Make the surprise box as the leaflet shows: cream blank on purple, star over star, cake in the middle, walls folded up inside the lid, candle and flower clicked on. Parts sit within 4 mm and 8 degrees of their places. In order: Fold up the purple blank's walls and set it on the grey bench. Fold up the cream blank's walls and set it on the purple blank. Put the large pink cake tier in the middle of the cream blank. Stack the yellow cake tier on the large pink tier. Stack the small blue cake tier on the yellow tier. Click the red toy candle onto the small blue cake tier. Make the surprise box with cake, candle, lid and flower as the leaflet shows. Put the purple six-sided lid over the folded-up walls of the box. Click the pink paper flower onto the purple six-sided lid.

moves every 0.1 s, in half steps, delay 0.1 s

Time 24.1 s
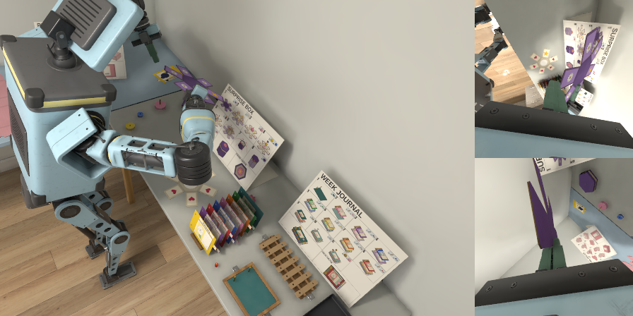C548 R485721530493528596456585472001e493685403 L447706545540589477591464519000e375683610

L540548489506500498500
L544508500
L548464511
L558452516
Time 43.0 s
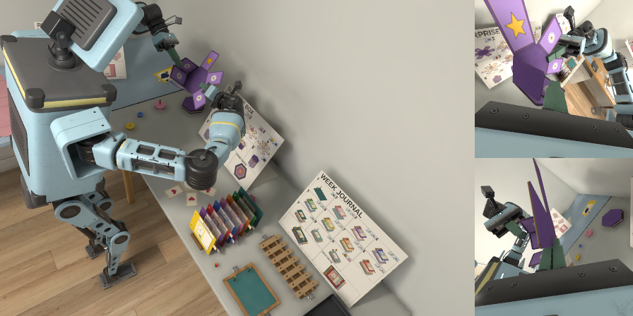C548 R491716531443518580563572528001e499705414 L470703539558560445465457417000e385711608

R500500500501500497500 L485484524504502499500
R499498498499498492500 L479476513507506496500
R498496494499494479500 L479476526522514489500
R495496491499490465500 L487478544536522482500
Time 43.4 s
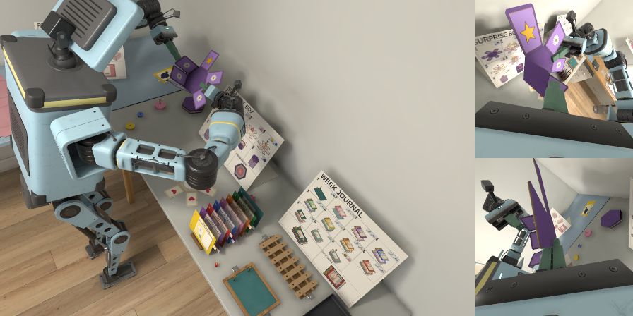C548 R491716531443520580565570529001e499704414 L467700546558561446463460416000e381710610

R492494490499486452500 L515480544551526475500
R492492488499484446500e496452499 L540480531563524473500
R493494485498484444500e493446498 L549468520568518475500
R491494486499486446500e493454498 L544454517568512477500
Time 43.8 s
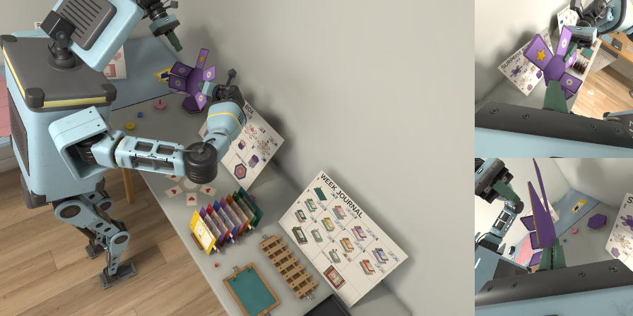C548 R490715529446539574582545536001e498697414 L470695554560568459444499417000e383703609

R491496491498488456500 L526454515555506482500
R494496494499492471500 L511464513536500488500
R497498497499496485500 L503480509519498494500
hold
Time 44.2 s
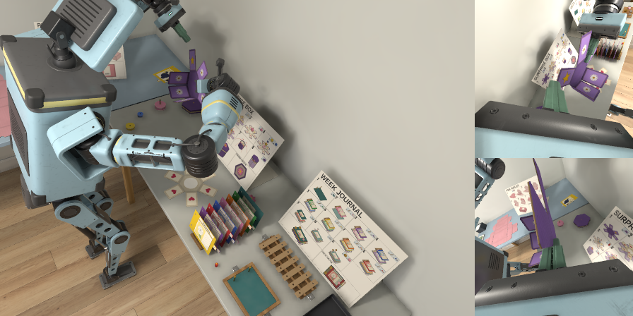C548 R488714527455556569588517544001e497689413 L476686558567572484441539429000e388690605

L502500499
hold
hold
hold
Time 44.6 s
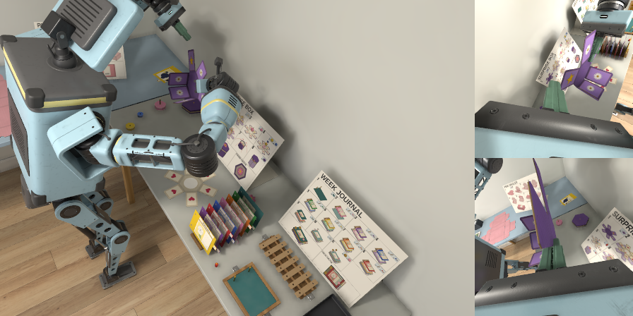C548 R488714527456557569588516544001e497689413 L476685558568572486442542430000e388689605

L512516498500502500500
L527534493
L537550490
L532554483
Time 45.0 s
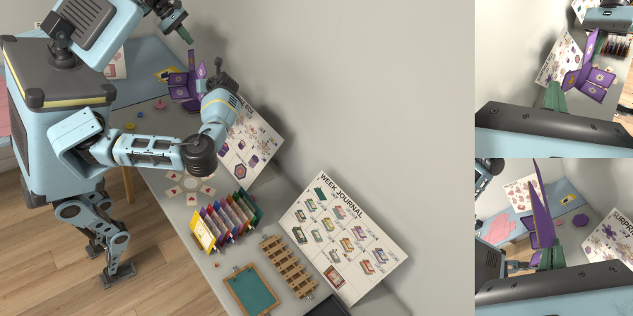C548 R488714527456557569588516544001e497689413 L480690557568572486441542430000e389691604

L495538472
L453516461
L438514453
L444526447500502500500
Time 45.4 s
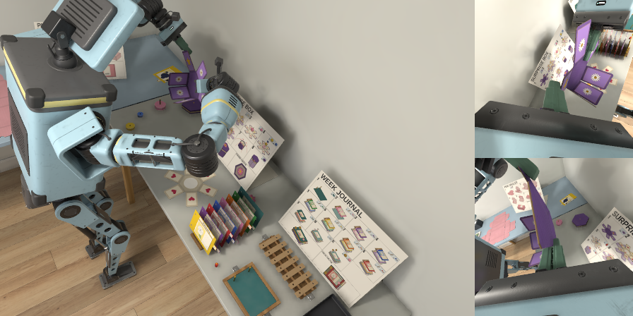C548 R488714527456557569588516544001e497689413 L476697550568572486442542431000e390695605

L461540446
L480552446
L500560449
L516562459
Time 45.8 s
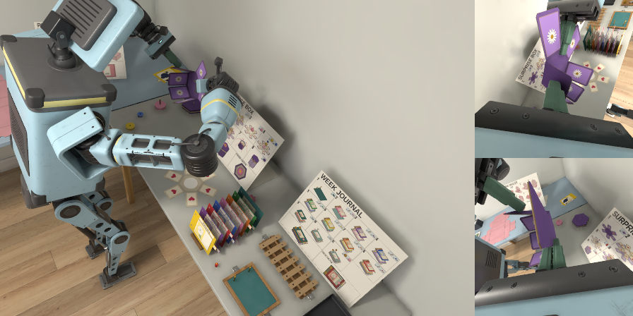C548 R488714527456557569588516544001e497689413 L469707538568572485441542431000e390698605

L533562472
L545556483
L544542494
L534526499
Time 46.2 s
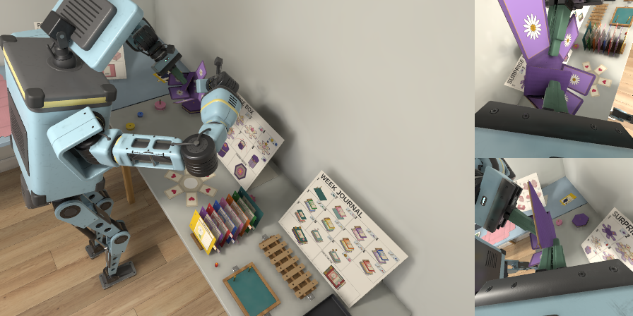C548 R488714527456557569588516544001e497689413 L477720533568572485441542431000e396705601

L517512501
L504502501
hold
hold
hold
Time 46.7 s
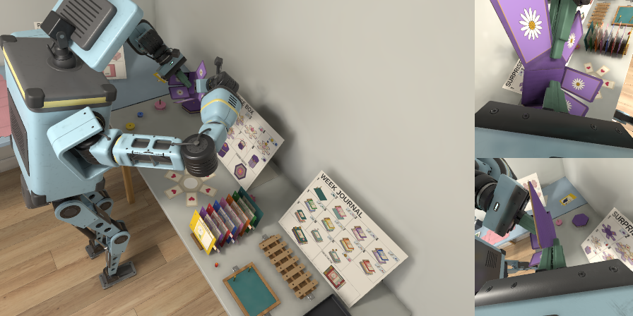C548 R488714527456557569589516544001e497689413 L480722533568572485441542431000e398707600

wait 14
L497500499
L483496493
L463490485e492486507
L442484477
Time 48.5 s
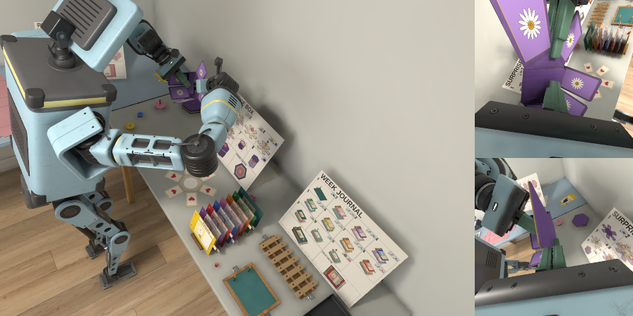C548 R488714527456557569588516544001e497689413 L479722532568572485441542431000e397707600

L430482473
L439484476
L458490482
L480496492
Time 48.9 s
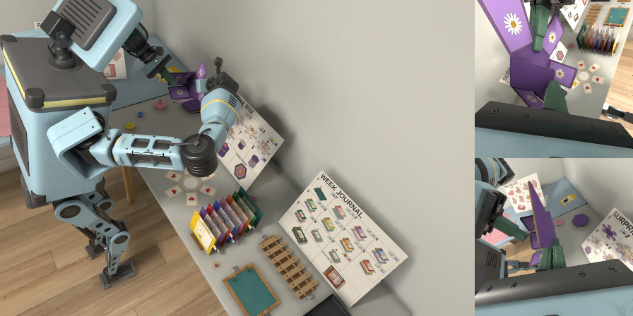C548 R488714527456557569588516544001e497689413 L465718527568571485441542431000e395703602

L495498497
hold
hold
hold
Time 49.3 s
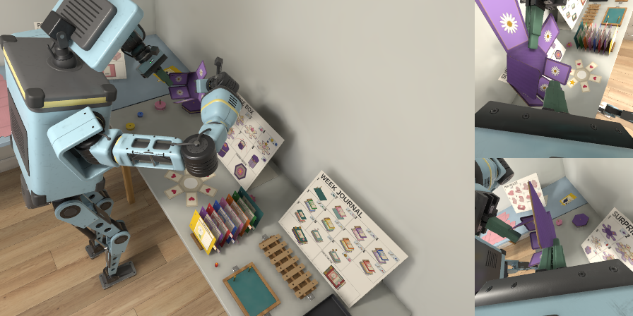C548 R488714527456557569588516544001e497689413 L463717526568572485441542431000e395702602

hold
L504490507
L508480516
L504470524
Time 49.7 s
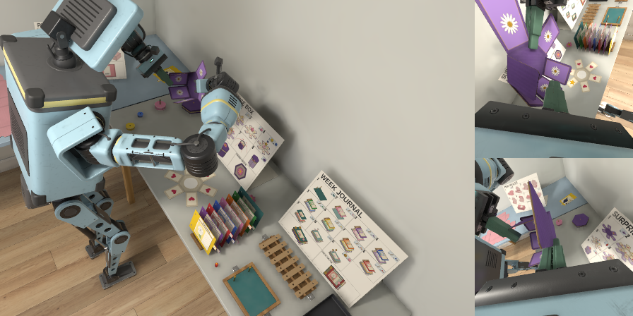C548 R488714527456557569588516544001e497689413 L463716527568572485441542431000e395702602

L500466525
L497468524
L496476518500498500500
R499500503499502503500 L482482508497496499500
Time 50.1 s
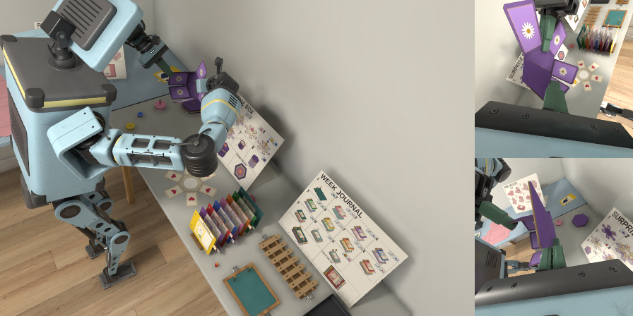C548 R488714527456557569589516544001e497689413 L463709532568572485441542431000e392699604

R501500504497506509500 L470482506491494497510
R505502509491516528500 L475470532473482494500
R509502514485526545500 L487462561454470496512
R510504518485530551500 L506470570443458506500
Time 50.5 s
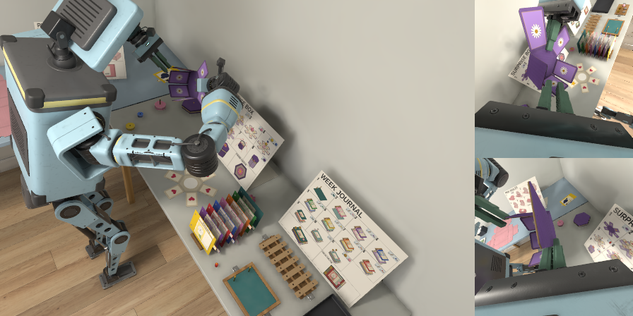C548 R489714527454555570589526537001e497689414 L459704535571568483447536423010e386699607

R512502517485530551500 L520482561439450518507e475512513
R513502513484528547500 L526492546440446528500
R509504509485526545500 L525498538446444535507
R508504510487526542500 L520502535453442541500
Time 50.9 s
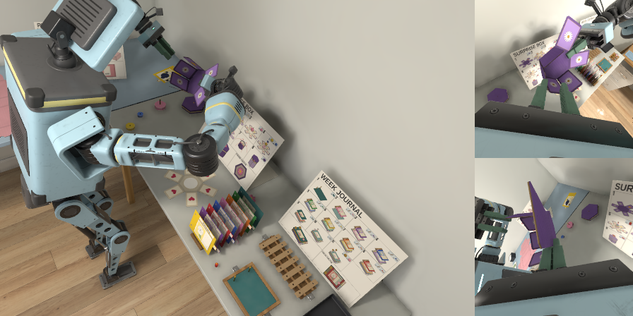C548 R491714531451546574577562513001e498691416 L462699549570568479480491402025e380703611

R508502510489524542500 L516502535460440543506
R506502511489522537500e500496500 L513502534468444542500
R505504509490520533500 L509502528477454539500
R502500506494512519500 L505500515489472525500
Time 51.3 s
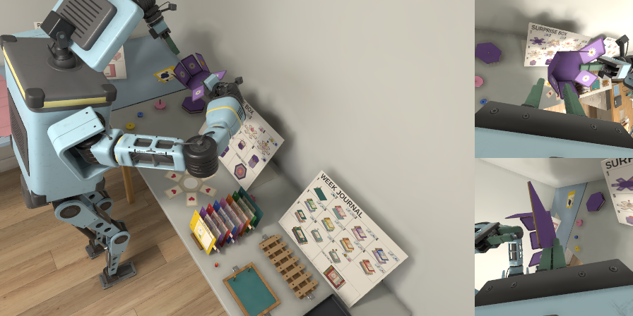C548 R493715533452538579555584493001e498692416 L465700557555582484530463412038e386698607

hold
hold
hold
L511514501
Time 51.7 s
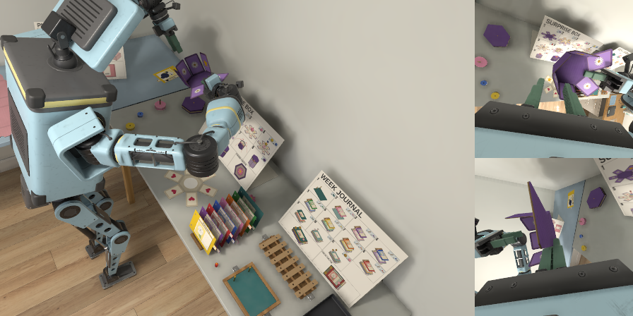C548 R493715534453536581547588487001e498691416 L466700559548587487545463419038e389695606

L521528499503500501500
L528540497
L532544494503500501500
L528542495502500499500
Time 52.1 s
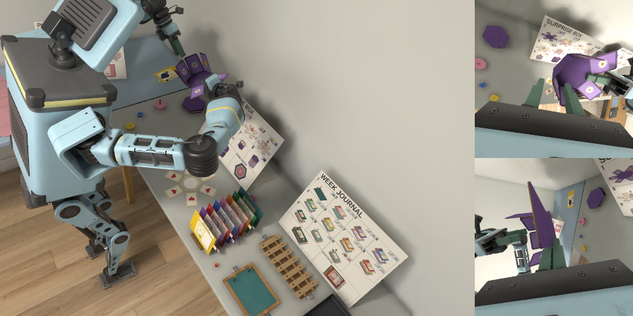C548 R493716534453536581547587487001e498691416 L470705559547587488545464419038e391698605

L518532496
L508516497
hold
L500500500
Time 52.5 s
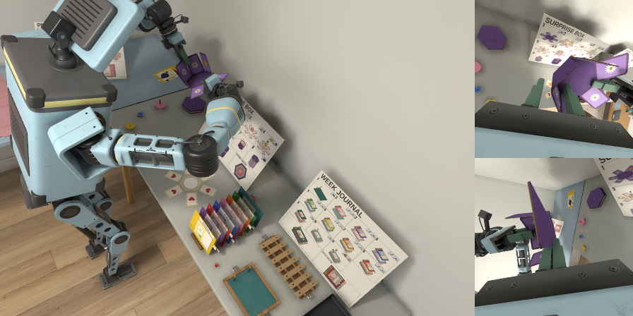C548 R493716534453537581547587488001e498691416 L474712558547587489545465418038e392701604

L500502500500500500462
hold
hold
hold
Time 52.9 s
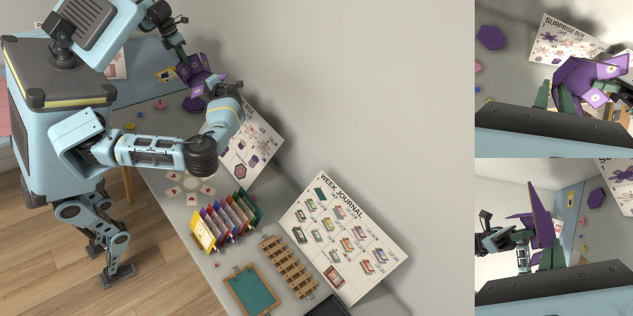C548 R493716534453536581547587488001e498691416 L474712558547587489545465418011e392701604

hold
hold
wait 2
R500498500500500500521
hold
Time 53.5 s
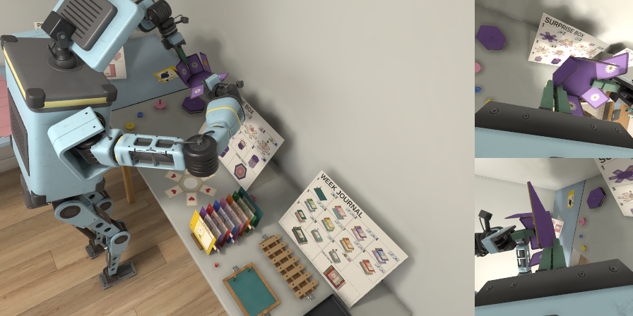C548 R493716534453537581547587487001e498691416 L474712558548587488545464418005e392701604

R500500500
hold
R505498490
R513490477
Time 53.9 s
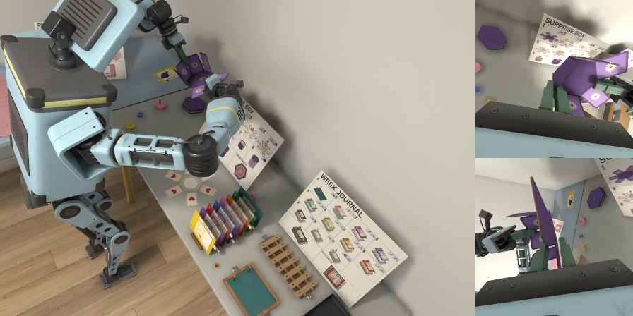C548 R493715534453537581547587488022e498691416 L474712558547587489545465418005e392701604

R521480457
R529470435503502501500 L499500498503502501500
R525474422500504500488 L496506493508508506500
R513488420492506494500 L491514484518518511500
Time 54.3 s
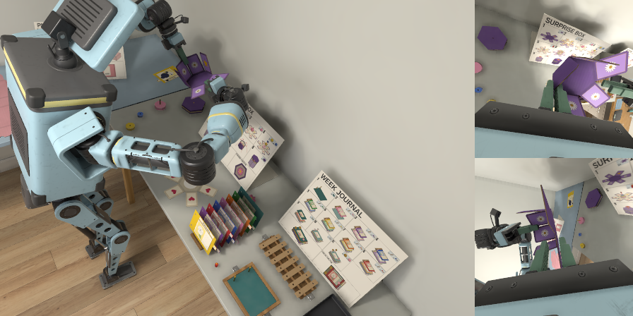C548 R498710523454536582546588488022e496691408 L474712558546588489544466417005e393701604

R516512434473502484490 L489520478524524515500
R534540457448494471500e495442523 L489520478525524517500
R547552476441488467495 L492520484522520514500
R543542484449490475500 L494516489516516509500
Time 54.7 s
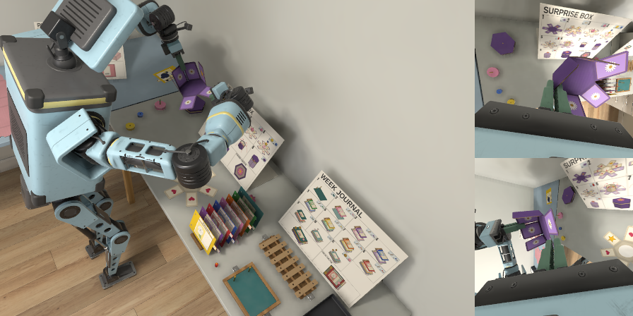C548 R504715510461562568560573467000e493686401 L471716553535594498532486406005e397698600

R528532489467494484500 L497510492508510506500
R511510494 L498500494505504503500
R501502497
R500500500497500499500 L499500498
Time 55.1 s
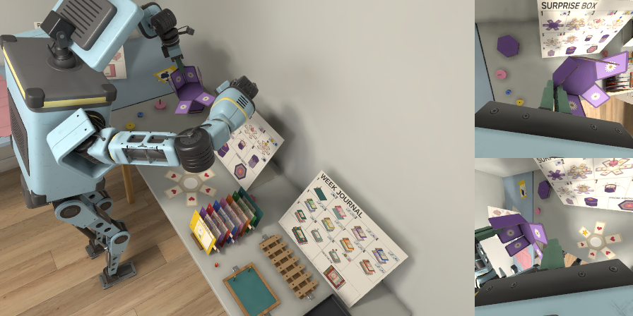C548 R509720508466577553568560457000e493679409 L471718552531595502527493404005e400696598

hold
hold
hold
R495516510
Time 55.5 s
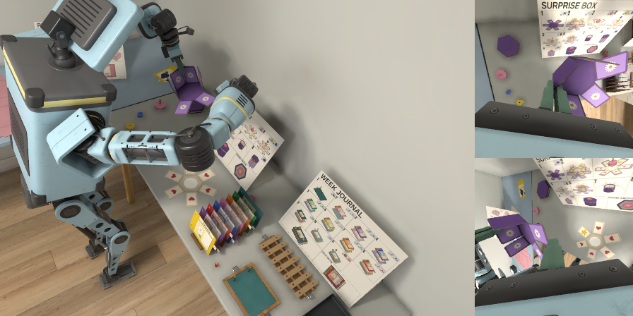C548 R509720508466578552568559457000e493679410 L471718552531595502527493404005e400696597

R489532525503498501500
R480546540503496501500
R473544547502494499500
R467502534
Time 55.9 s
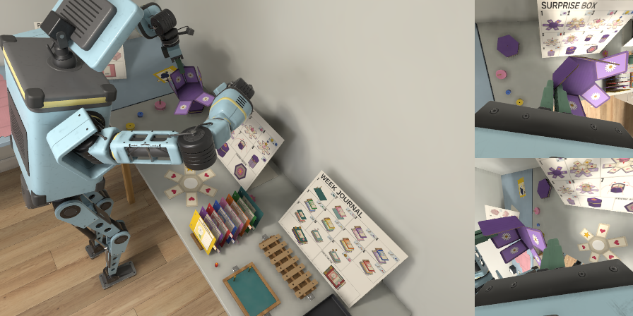C548 R506728514465577552569559459000e495681413 L471718552531595502527493404005e400696597

R462452519e491470505
R455434517e487460506
R447446524e490466514
R443462538e490466520
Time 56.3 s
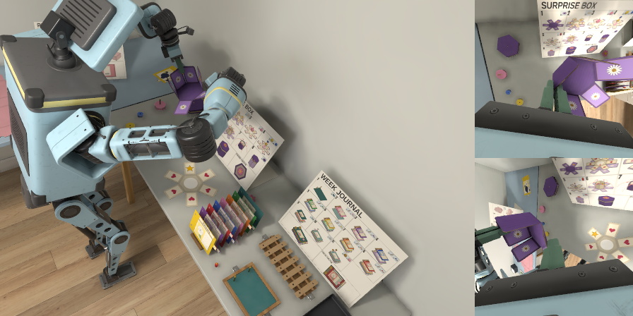C548 R497719519465577553570559460000e494676417 L471718551531595502527493404005e400696597

R442482547
R441502551
R446518552
R456540546
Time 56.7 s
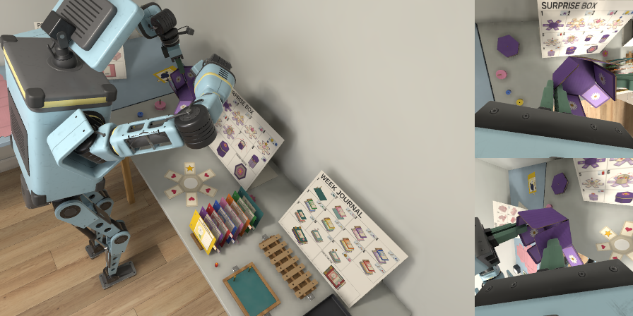C548 R484716530465578552570559459000e493670423 L471718552531595502527493404005e400696597

R470552542
R483548531
R491536518
R496520508
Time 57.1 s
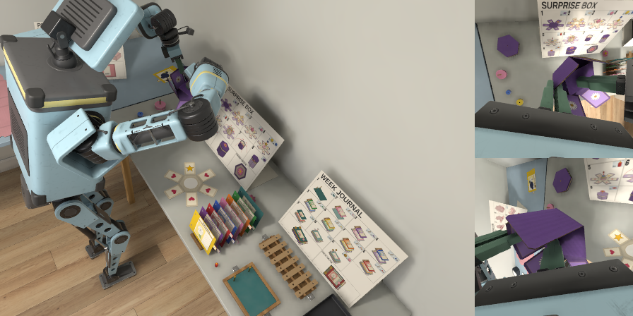C548 R478726538464578552570559459000e494672432 L471718552531595502527493404005e400696597

hold
hold
hold
hold
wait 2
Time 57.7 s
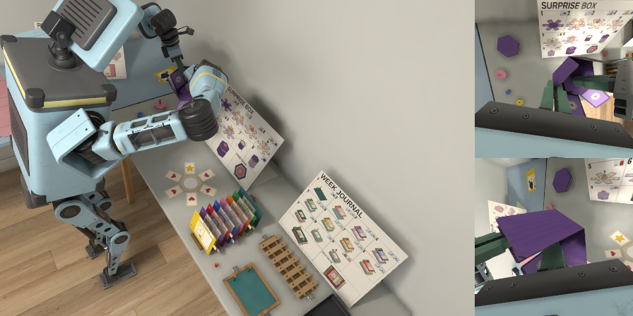C548 R477728538464577552570559460000e494673433 L471718552531595502527493404005e400696597

hold
hold
hold
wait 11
R500496500
